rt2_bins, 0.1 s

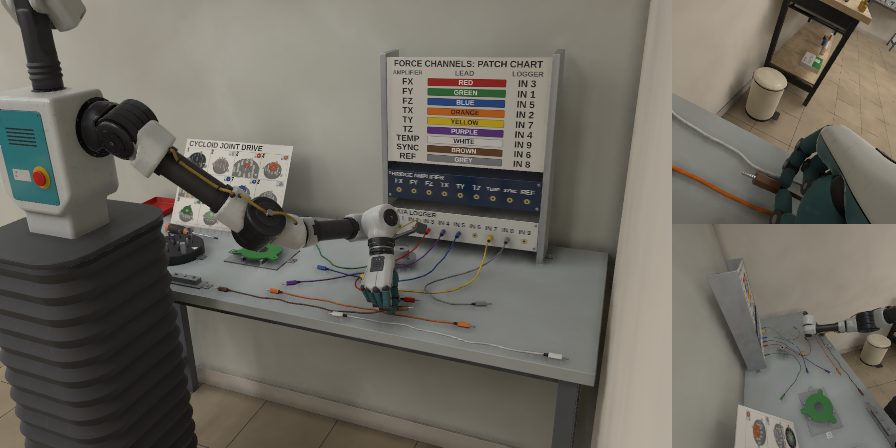R 246 -677 19, 0 -26 -96, -100 -1 0, 0, tips 17 37 106, 20 53 107, 6 44 63, -10 41 57, -22 42 52. Base. Camera -934 -1098 736, 84 40 -36, 41 -91 -5

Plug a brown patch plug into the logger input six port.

0 138 135 134 127 128 141 254 128 128 128 128 128 128 128 128 128 128 128 128 128 128 128 128 128 128
